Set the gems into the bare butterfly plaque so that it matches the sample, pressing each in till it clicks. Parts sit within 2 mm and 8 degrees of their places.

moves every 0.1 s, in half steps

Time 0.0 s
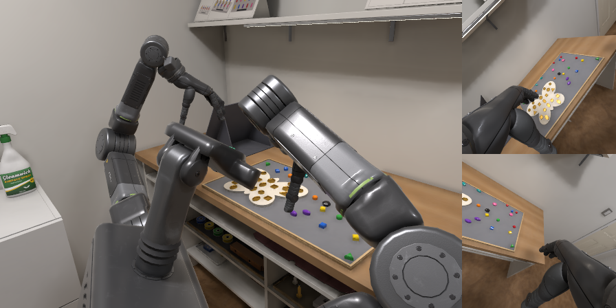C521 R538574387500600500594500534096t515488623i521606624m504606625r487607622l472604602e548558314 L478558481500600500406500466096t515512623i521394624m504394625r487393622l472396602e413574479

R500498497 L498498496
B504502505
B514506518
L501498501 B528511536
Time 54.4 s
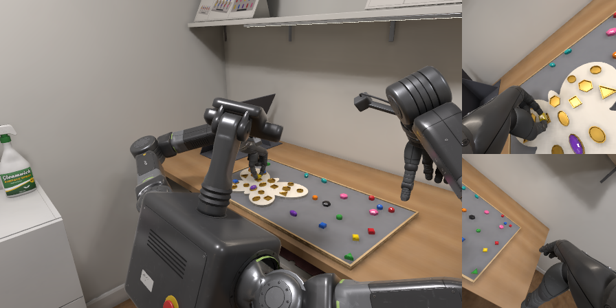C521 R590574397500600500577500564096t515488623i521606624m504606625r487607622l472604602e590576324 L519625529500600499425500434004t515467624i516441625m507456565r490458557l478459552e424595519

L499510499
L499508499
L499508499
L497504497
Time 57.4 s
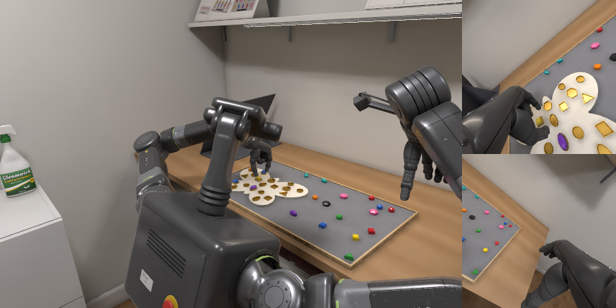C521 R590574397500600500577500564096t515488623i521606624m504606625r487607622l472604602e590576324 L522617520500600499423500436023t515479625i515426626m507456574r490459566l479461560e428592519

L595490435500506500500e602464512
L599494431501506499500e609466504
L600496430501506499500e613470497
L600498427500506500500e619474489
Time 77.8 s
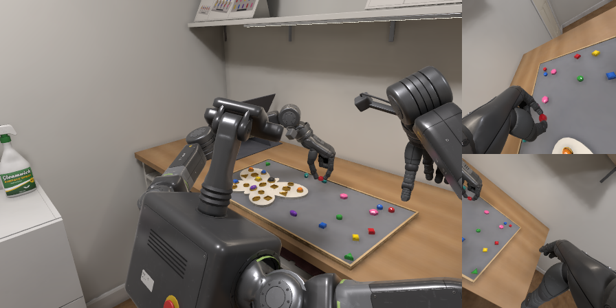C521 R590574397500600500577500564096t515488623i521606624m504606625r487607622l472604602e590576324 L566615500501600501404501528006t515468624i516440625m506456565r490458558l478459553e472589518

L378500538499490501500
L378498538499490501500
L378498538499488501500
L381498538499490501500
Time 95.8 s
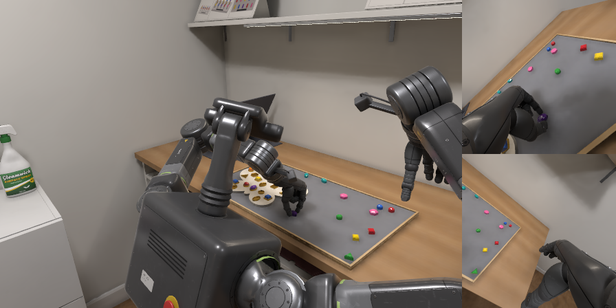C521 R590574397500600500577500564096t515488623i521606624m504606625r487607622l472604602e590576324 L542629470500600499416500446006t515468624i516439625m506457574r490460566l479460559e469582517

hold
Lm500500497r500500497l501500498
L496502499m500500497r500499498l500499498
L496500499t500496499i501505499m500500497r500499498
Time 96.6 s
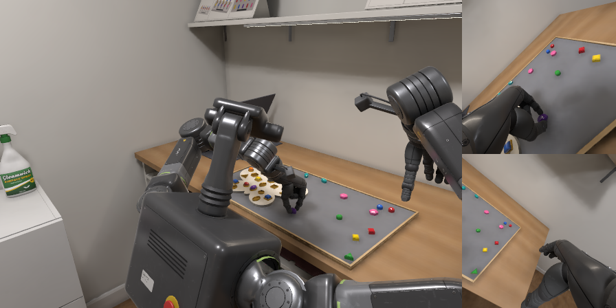C521 R590574397500600500577500564096t515488623i521606624m504606625r487607622l472604602e590576324 L542626470500600500413500450005t515468624i516441625m506456566r490458559l478460553e468581517

L493464513500526500500t501496499r499500501l501500501
L489460520500532500500m500500501
L485462533500538500500m500500501r500500501e435512516
L483470541500542500500
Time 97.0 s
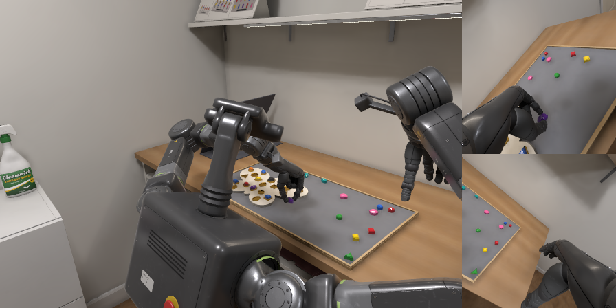C521 R590574397500600500577500564096t515488623i521606624m504606625r487607622l472604602e590576324 L540619475499600500404499471005t515468624i516440625m506456567r490459560l479460554e459583519

L479478549499544499500
L479484551499544499500
L476490554500544500500
L477496553500544500500
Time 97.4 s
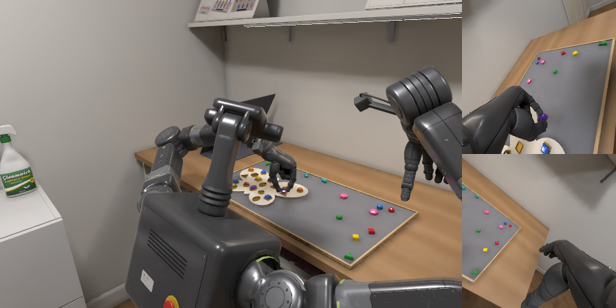C521 R590574397500600500577500564096t515488623i521606624m504606625r487607622l472604602e590577324 L536617485499600500400499500005t515468624i516440625m506456567r490459560l479460554e446589522

L477498553500544500500
L476498554500544500500t501495499i501505499
L476498554500544500500t500494499
L477498553500542500500t500493499i501507498m500500499r500500499l500500499
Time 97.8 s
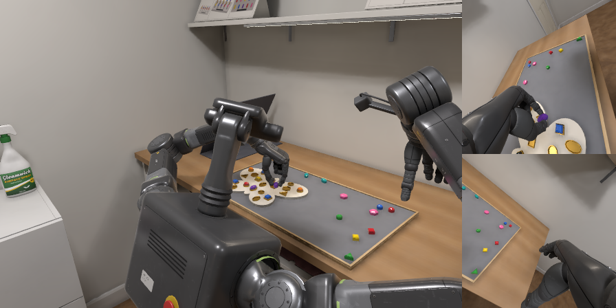C521 R590574397500600500577500564096t515488623i521606624m504606625r487607622l472604602e590577324 L531617496499600499404500530004t515467624i516440626m506456567r490459560l479460554e439595522

L477498553500544500500t500493498m500500498r500499498e489512500
L477498553500544500500
L477500553500544500500t501493498i501507498l500499499
L479504551500544500500i501506498
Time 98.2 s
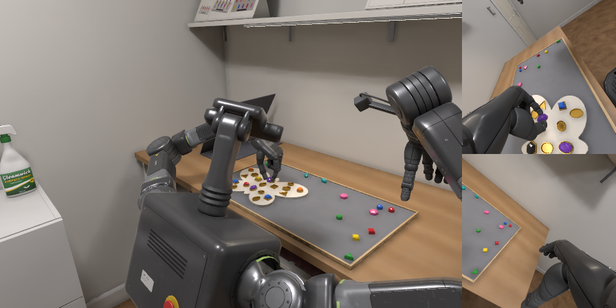C521 R590574397500600500577500564096t515488623i521606624m504606625r487607622l472604602e590577324 L527617506499600499417500556004t515467624i516441625m506456565r490458558l478459553e437597522

L479508551501544499500t501496499i501504499m500500501
L479512549501542499500r500501501l501501501
L481514540500538500500m500500502r500501502
L487518531500532500500l500501502
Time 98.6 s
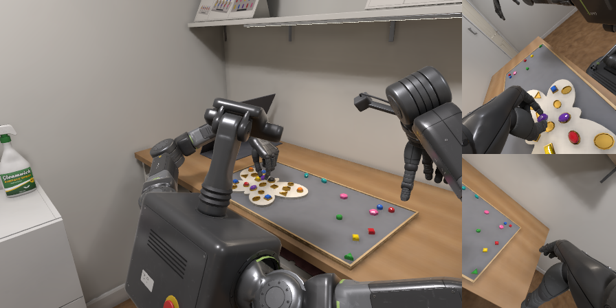C521 R590574397500600500577500564096t515488623i521606624m504606625r487607622l472604602e590577324 L523619515500600499433501575004t515467624i516440626m506456566r490459559l479460554e440600523

L492520520501522501500
L493522510501514501500
hold
L497504500
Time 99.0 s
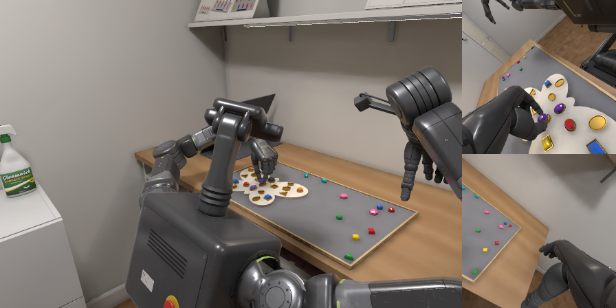C521 R590574397500600500577500564096t515488623i521606624m504606625r487607622l472604602e590577324 L522623518500600500442500582004t515467624i516440626m506456567r490459560l478460555e441602523

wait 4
L500498497
hold
hold
hold
L500504497501500499500
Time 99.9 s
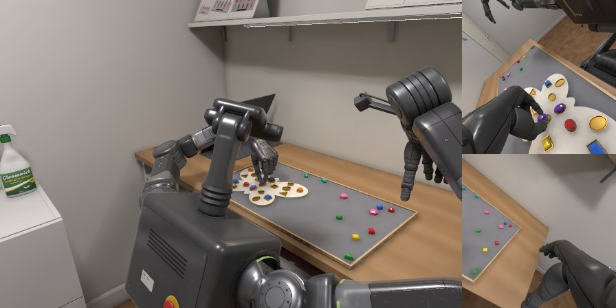C521 R590574397500600500577500564096t515488623i521606624m504606625r487607622l472604602e590576324 L522624518500600500442500582004t515467624i516440626m506456567r490459560l478460555e442602523

L501510499e500498500
L501512499
L499510499
L499510499
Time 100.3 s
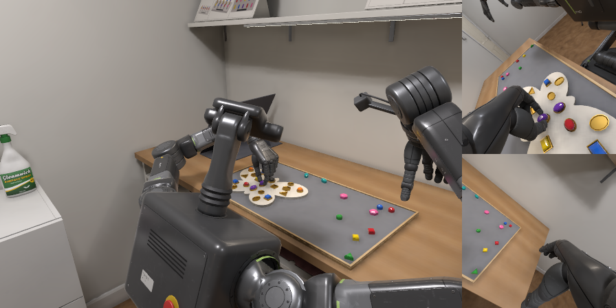C521 R590574397500600500577500564096t515488623i521606624m504606625r487607622l472604602e590576324 L523626517500600500442500582005t515467624i516440626m506456567r490459560l478460555e441602523

L499508499
L499504499
hold
L499502499500502500500t501494499i500504499
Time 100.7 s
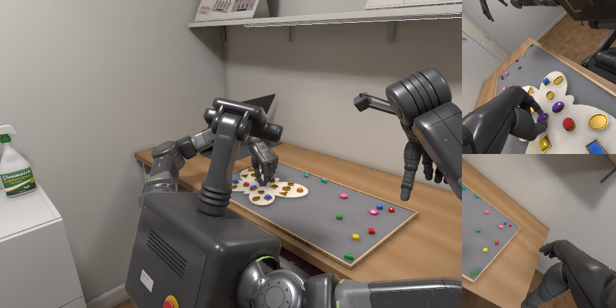C521 R590574397500600500577500564096t515488623i521606624m504606625r487607622l472604602e590576324 L522627518500600500442500582005t516468624i516441625m506456567r490459560l478460555e440602523

Lt501493498i500505498l501500499
Lt501492498i500506498m500500499r500500499
Lt500496499i500503499
L499498499t500501500i501500500m500500501r500500501l499500501
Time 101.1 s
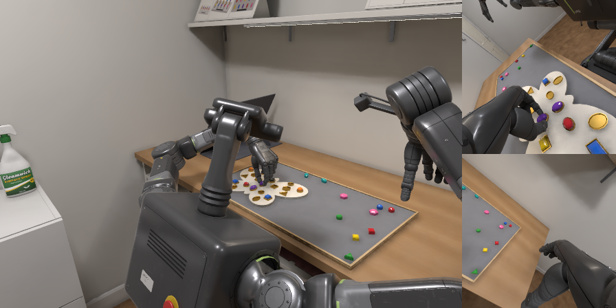C521 R590574397500600500577500564096t515488623i521606624m504606625r487607622l472604602e590576324 L522627518501600500443500582005t516468624i516441625m507456567r490459559l479460554e441602523

L499496499i500499500m500500501r500500501
L499494499t500502500i500498500
L499490499t500502500i500498500
L499482499t500503500i500497500
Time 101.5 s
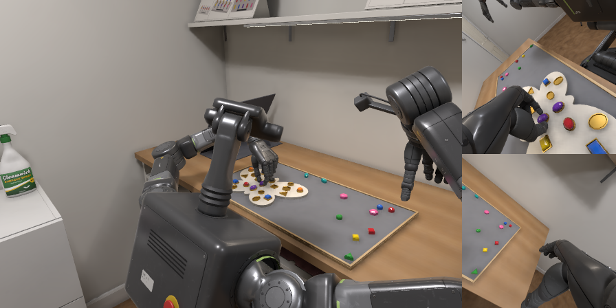C521 R590574397500600500577500564096t515488623i521606624m504606625r487607622l472604602e590576324 L522626518500600500443500582008t515470624i516439625m507456568r490459560l478460555e441602523

L494478506t500504500i499494500m500500502r500500502l501500501
L486478517l501500502
L482484524m500500502
L485494522m500500502r500500502l500500502
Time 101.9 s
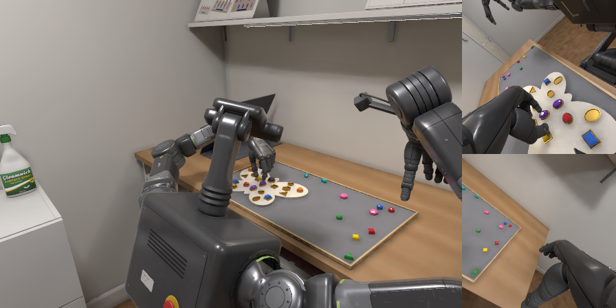C521 R590574397500600500577500564096t515488623i521606624m504606625r487607622l472604602e590576324 L520622521500600500443500582014t515474624i515433625m507456570r490459562l478460557e441601523

L490504513m500500502
L494510506m500500502r499500502
L497510500m500500502l500500501
L499506499r500500502
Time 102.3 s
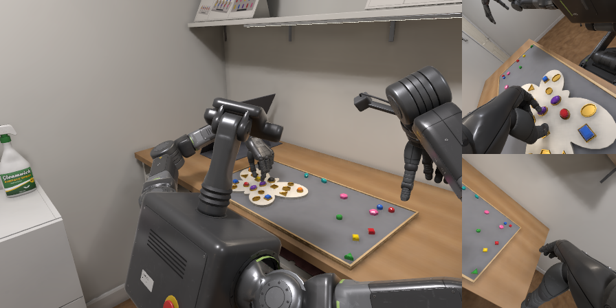C521 R590574397500600500577500564096t515488623i521606624m504606625r487607622l472604602e590576324 L519624522501600500443500582015t515474624i515433625m507456572r490459565l478460558e440602523

Lm499500502r500501501
Li500499501r500501501l501501501
Lm500500501
L499502499t500503500i500495501
L499492499501498501500t500507500i500490500
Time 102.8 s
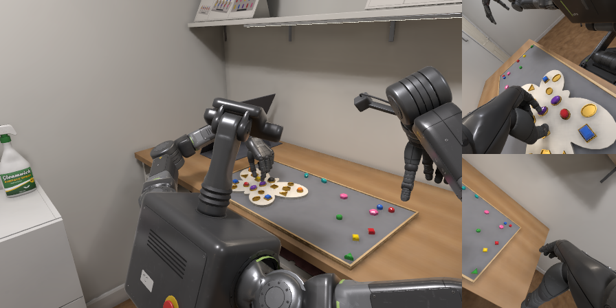C521 R590574397500600500577500564096t515488623i521606624m504606625r487607622l472604602e590576324 L519624522501600500443501582015t515475624i515433625m506456574r490460566l479461560e440602523

L501480499501496501500i500489500
L515464490500492500500
L535458481500486500500i499500500e525476499
L561464467500478500500i500502500
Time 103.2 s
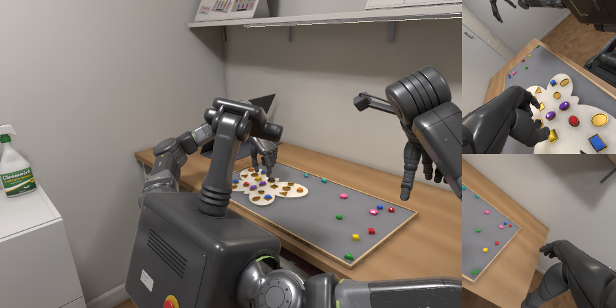C521 R590574397500600500577500564096t515488623i521606624m504606625r487607622l472604602e590576324 L524618520500600500437500578026t515481624i515424626m506456574r490460566l479461560e442599523

L582476460500472500500
L601488452500470500500i500501500
L609494449501468499500i500501500
L612496446501466499500e575480491
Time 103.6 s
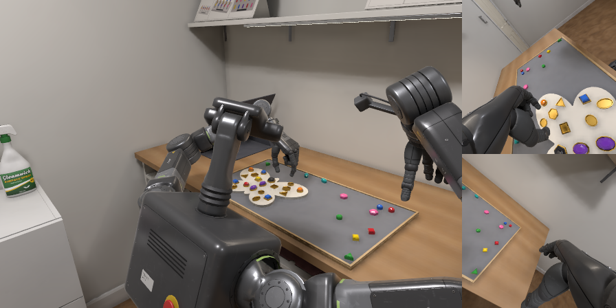C521 R590574397500600500577500564096t515488623i521606624m504606625r487607622l472604602e590576324 L544616511500600500422500563026t515481624i515425626m506456574r490460566l479461560e455596523

L612498444501466499500e577474485
L612496446501466499500
L612498446500466497500
L612500446500466497500
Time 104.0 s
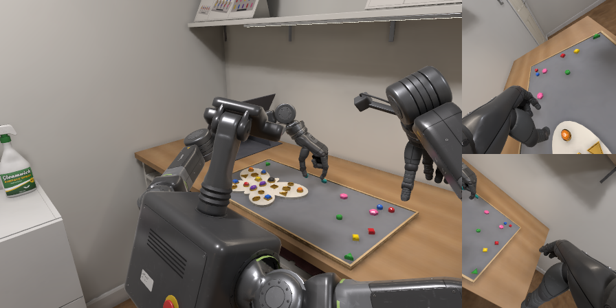C521 R590574397500600500577500564096t515488623i521606624m504606625r487607622l472604602e589576324 L566615501500600500410500544026t515481624i515425626m506456574r490460566l479461560e470591519

L608506448501466499500e587480464
L595516455501470499500e578484464
L577526463501474499500e563494469
L549536478500480497500e539506482
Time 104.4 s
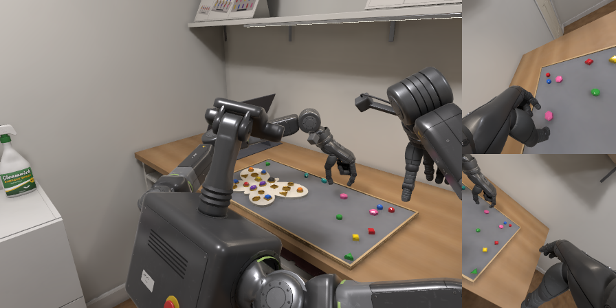C521 R591574396500600500577500564096t515488623i521606624m504606625r487607622l472604602e590576324 L584619493499600500403499526026t515481624i515425626m506456574r490460566l479461560e486588513

L525536488500488497500
L506524497
L500508500500498500500
hold
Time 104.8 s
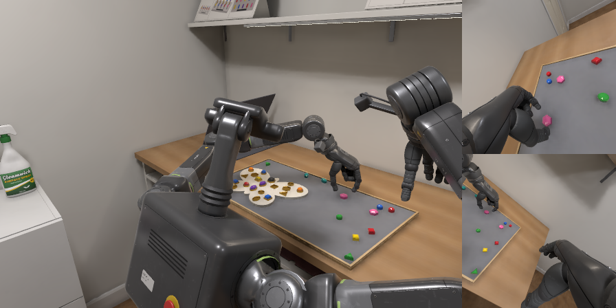C521 R590574397500600500577500564096t515488623i521606624m504606625r487607622l472604602e590576324 L587624492500600500402500522026t515481624i515425626m506456574r490460566l479461560e488590512

hold
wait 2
L496498502
hold
L496498502
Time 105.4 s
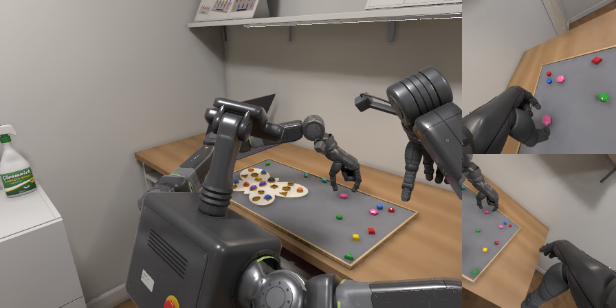C521 R591574397500600500577500564096t515488623i521606624m504606625r487607622l472604602e590576324 L586624492500600500402500522026t515481624i515425626m506456574r490460566l479461560e488590512

hold
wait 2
L497512500501498499500t500494500i500506500
L497524500t500489500i500512500
L496528502t500494500i500507500
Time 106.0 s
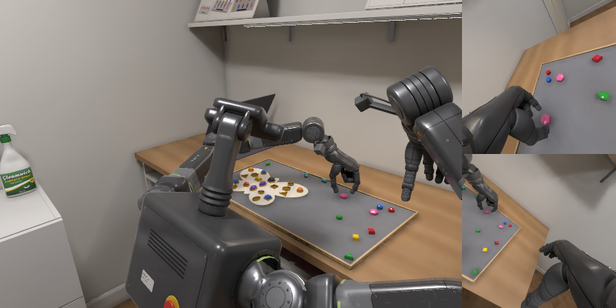C521 R590574397500600500577500564096t515488623i521606624m504606625r487607622l472604602e590576324 L586626492500600501402500521017t515476624i515431626m506456574r490460566l479461560e487591512

L497522500t500495499i500506499m500500499r500500499l500500499
L497512500t500499500i500503500m500500501r500500501l501500500
L497506500t500497500i500503500m500500501r500500501l500500501
Lt499500500i500501500
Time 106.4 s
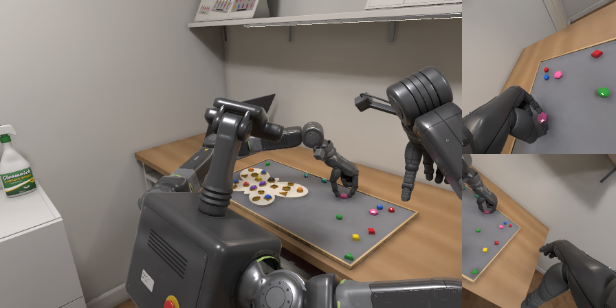C521 R590574397500600500577500564096t515488623i521606624m504606625r487607622l472604602e590576324 L586629493500600500402500521011t515472624i515436626m507456574r490460566l479461560e487592513

Lt500497499i501504499m500500498r500500498l500500498
Lm500500497r500500497
Lt501495499i501506498m500500497r500500497l501500497
Lm500500497r500500497l501500497
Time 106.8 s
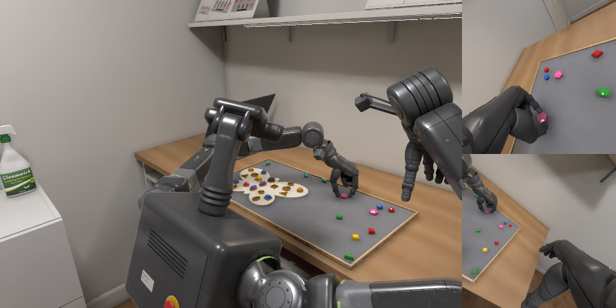C521 R591574397500600500577500564096t515488623i521606624m504606625r487607622l472604602e590576324 L586629493501600500402501521010t515471624i516437625m507456571r490460563l479461557e487593513

L497496500500500500500t501494499i501507498m500500497r500500497
L497484500m500500497r500500497l500500498
L492466500i501507499m500500497r500500497l500499498
L483448503500502500500t500493499m500500497r500499498
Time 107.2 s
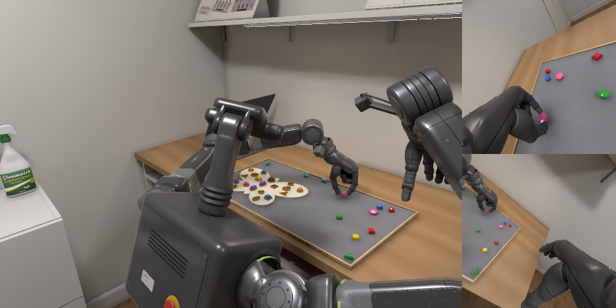C521 R591574397500600500577500564096t515488623i521606624m504606625r487607622l472604602e590576324 L586626493501600500402500521010t515471624i516438625m507456568r490460560l479460554e487592513

L461446512500504500500m500500497r500499498l500499498e472476509
L433452524500506500500
L407466533500506500500
L391480539500506500500t501493498m500500499r500499499l500499499
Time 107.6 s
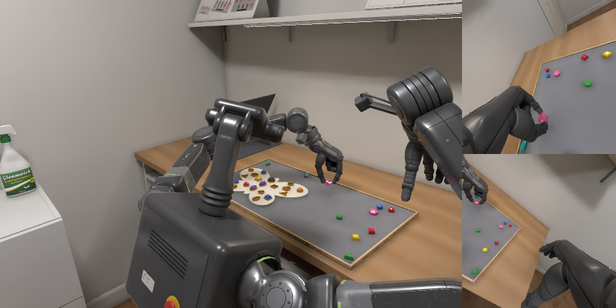C521 R590574397500600500577500564096t515488623i521606624m504606625r487607622l472604602e590577324 L572617497501600501403501525009t515471625i516438626m507456565r490459558l478460553e477588517

L382492540499506501500e395514532
L381500541499508501500e392518527
L388506540499508501500e396522520
L403518535499506501500e411526512
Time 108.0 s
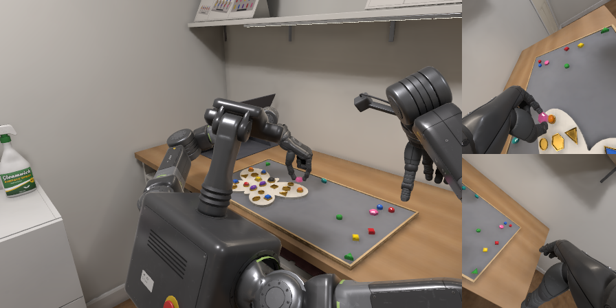C521 R590574397500600500577500564096t515488623i521606624m504606625r487607622l472604602e590577324 L550618505501600500404501529009t515471624i516438626m507456565r490458558l478459552e456592522

L427524524499504501500
L455530512500504500500
L478528506
L492516503
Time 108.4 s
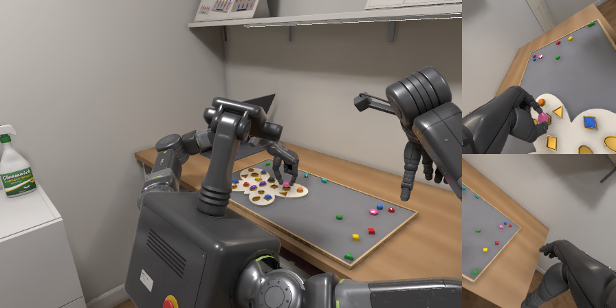C521 R590574397500600500577500564096t515488623i521606624m504606625r487607622l472604602e590576324 L542624508501600500405501531009t515471624i516438626m507456565r490458558l478459552e445596523

L497502500
hold
hold
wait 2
L500498497
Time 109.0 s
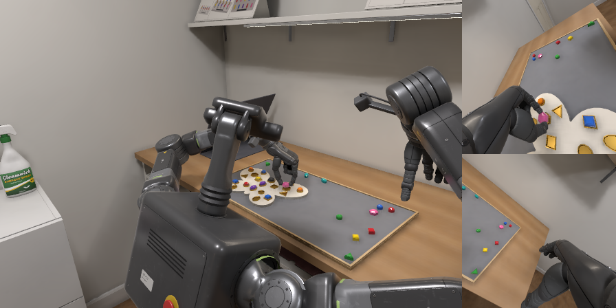C521 R590574397500600500577500564096t515488623i521606624m504606625r487607622l472604602e590576324 L542624508501600500405501531009t515471624i516438626m507456565r490458558l478459552e445596523

hold
hold
hold
L500504500499504501500
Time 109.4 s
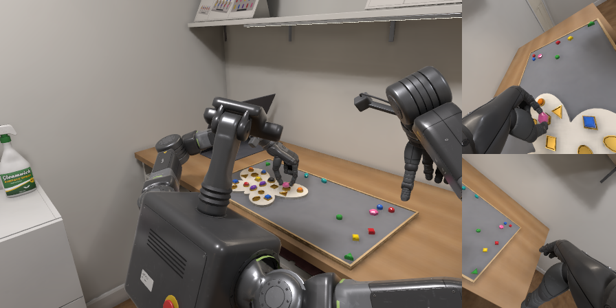C521 R590574397500600500577500564096t515488623i521606624m504606625r487607622l472604602e590576324 L542624508501600500405501531009t515471624i516438626m507456565r490458558l478459552e445596523

L501510501499508501500
L501514501
L500510500501504501500
L499508499
